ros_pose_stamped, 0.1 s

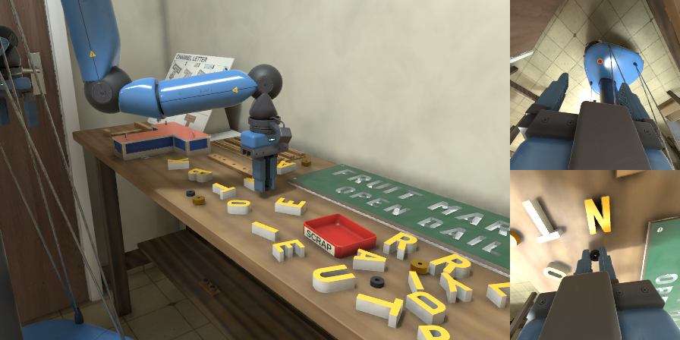R 234 -535 25, 0 0 -100, 87 -50 0, 17. L 230 231 107, 0 0 -100, 10 -99 0, 92. Base. Camera -595 -892 360, 86 40 -32, 41 -91 -1
right_pose: {position: {x: 0.2341, y: -0.5347, z: 0.0253}, orientation: {x: 0.865, y: 0.502, z: 0.001, w: 0.000}}
right_gripper: {position: 0.0175}
left_pose: {position: {x: 0.2296, y: 0.2309, z: 0.1067}, orientation: {x: 0.999, y: 0.051, z: 0.001, w: 0.002}}
left_gripper: {position: 0.0923}
base: {forward: 0.0000, left: 0.0000, turn_left: 0.000}

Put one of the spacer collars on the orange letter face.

right_pose: {position: {x: 0.2485, y: -0.5114, z: 0.0515}, orientation: {x: 0.865, y: 0.502, z: 0.001, w: -0.001}}
right_gripper: {position: 0.0000}
left_pose: {position: {x: 0.2298, y: 0.2312, z: 0.1065}, orientation: {x: 0.999, y: 0.051, z: 0.001, w: 0.003}}
base: {forward: -0.0001, left: -0.0001, turn_left: 0.000}
